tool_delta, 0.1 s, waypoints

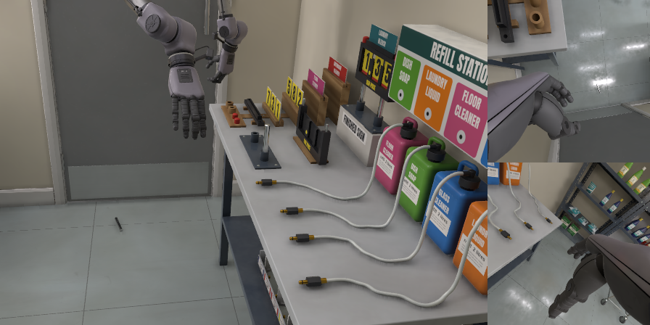R -95 469 1136, 0 100 0, 33 0 -94, 96, tips 15 -12 123, 26 105 124, 5 106 125, -16 106 122, -40 102 103. L -105 608 2052, -62 57 53, -27 -80 54, 39, tips 15 -20 124, 23 -74 125, 5 -74 125, -11 -40 66, -27 -37 59. Base. Camera 1453, 3 45 89, 100 -6 0

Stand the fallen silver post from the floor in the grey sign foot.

R500500500 L529494515500484534501t500500500i500500500m500500500r500500499l500500499 B500500500
